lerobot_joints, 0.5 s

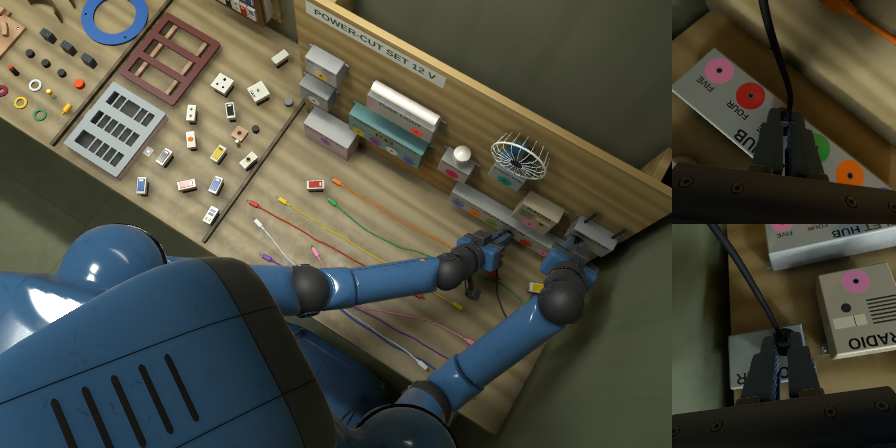R joints 20 11 113 15 -79 -16, 611 -353 265, 73 -1 -68, 1 100 0, 14. L joints -46 33 42 -43 -27 90, 612 -236 89, 76 -34 -56, 1 86 -50, 10. Torso joints 756. Base. Camera 98 -120 1530, 23 15 -96, 53 -85 -1
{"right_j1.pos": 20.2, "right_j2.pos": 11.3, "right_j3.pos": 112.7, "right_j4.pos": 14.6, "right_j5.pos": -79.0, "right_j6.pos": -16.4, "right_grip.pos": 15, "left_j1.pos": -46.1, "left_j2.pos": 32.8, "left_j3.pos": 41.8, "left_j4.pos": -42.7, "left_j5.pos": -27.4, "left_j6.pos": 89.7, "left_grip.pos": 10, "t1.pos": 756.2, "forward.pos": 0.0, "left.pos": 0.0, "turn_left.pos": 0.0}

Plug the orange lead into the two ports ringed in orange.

{"right_j1.pos": 20.2, "right_j2.pos": 11.2, "right_j3.pos": 112.5, "right_j4.pos": 14.6, "right_j5.pos": -78.6, "right_j6.pos": -16.5, "right_grip.pos": 25, "left_j1.pos": -46.1, "left_j2.pos": 32.5, "left_j3.pos": 42.2, "left_j4.pos": -42.9, "left_j5.pos": -27.5, "left_j6.pos": 89.8, "left_grip.pos": 30, "t1.pos": 756.0, "forward.pos": -0.8, "left.pos": 0.3, "turn_left.pos": 0.0}
